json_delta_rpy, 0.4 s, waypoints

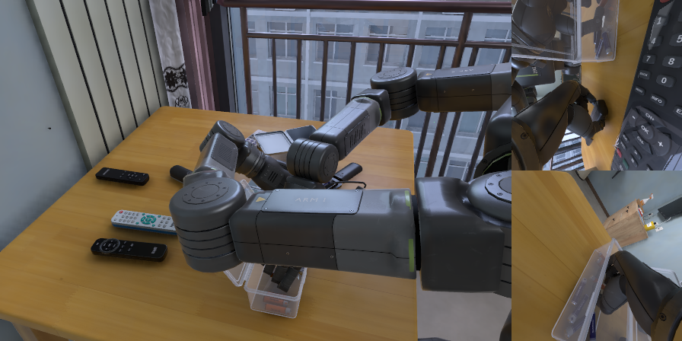R 353 231 1, 21 18 -96, -50 86 5, 0, tips 17 36 106, 19 57 107, 7 44 66, -10 40 59, -21 40 53. L 449 50 12, -7 -65 -76, 99 -11 0, 17, tips 12 -26 124, 14 -70 125, 6 -45 63, -10 -43 56, -22 -41 51. Base. Camera 51 588 573, 57 -58 -58, -74 -67 -5

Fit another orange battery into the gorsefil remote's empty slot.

{"right": {"position": {"x": 0.9, "y": 0.5, "z": 28.9}, "thumb": {"thumb_x": 0.0, "thumb_y": 1.0, "thumb_z": 0.0}, "index": {"index_x": 0.0, "index_y": -2.0, "index_z": 0.0}, "middle": {"middle_x": 0.0, "middle_y": 0.3, "middle_z": 0.0}, "ring": {"ring_x": 0.0, "ring_y": 0.9, "ring_z": 0.4}, "little": {"little_x": -0.1, "little_y": 0.4, "little_z": 0.4}}, "left": {"position": {"x": -0.1, "y": 1.2, "z": -5.9}, "rotation": {"roll": 0.5, "pitch": -0.3, "yaw": 0.0}, "grip": 0.02, "thumb": {"thumb_x": 7.5, "thumb_y": -38.0, "thumb_z": -16.1}, "index": {"index_x": 6.9, "index_y": 37.9, "index_z": -17.1}, "middle": {"middle_x": 0.0, "middle_y": -0.1, "middle_z": 0.0}, "ring": {"ring_x": -0.2, "ring_y": 0.6, "ring_z": 0.1}, "little": {"little_x": 0.3, "little_y": 0.0, "little_z": 0.1}}, "base": {"forward": 0.0, "left": -0.1, "turn_left": 0.0}}
